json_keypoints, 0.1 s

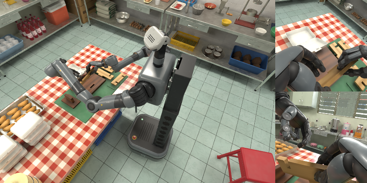R 589 16 970, 35 53 -78, 92 -2 39, 7, tips 17 37 123, 25 60 125, 6 59 124, -14 58 121. L 624 104 1016, -63 -39 -68, -76 51 41, 33, tips 17 -22 123, 26 -71 124, 6 -72 124, -13 -41 66. Base. Camera -90 713 1920, 21 -57 -80, -93 -38 2
{"right": {"points": [547.7, -47.5, 1063.5, 577.0, 15.9, 965.0, 601.5, 15.2, 975.5], "thumb": [16.9, 36.6, 122.7], "index": [24.7, 60.2, 124.5], "middle": [5.6, 59.4, 123.5], "ring": [-13.5, 57.6, 121.1]}, "left": {"points": [699.3, 150.4, 1097.0, 604.2, 117.4, 1026.6, 644.0, 90.5, 1005.1], "thumb": [17.1, -22.3, 123.4], "index": [25.8, -71.3, 124.2], "middle": [5.6, -71.5, 124.2], "ring": [-13.2, -40.7, 66.4]}, "base": [0.0, 0.0, 0.000]}

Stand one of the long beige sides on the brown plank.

{"right": {"points": [565.7, -61.6, 1018.0, 586.6, 10.1, 923.5, 605.8, 8.9, 929.0], "thumb": [19.1, 54.9, 115.6], "index": [23.7, 47.4, 119.6], "middle": [5.6, 55.4, 121.7], "ring": [-13.5, 54.5, 120.0]}, "left": {"points": [699.2, 150.4, 1097.1, 603.5, 117.8, 1026.9, 644.6, 89.9, 1004.8], "thumb": [17.1, -21.2, 123.4], "index": [25.8, -72.3, 124.2], "middle": [5.6, -72.5, 124.2], "ring": [-13.1, -41.0, 66.6]}, "base": [-0.1, 0.0, 0.000]}
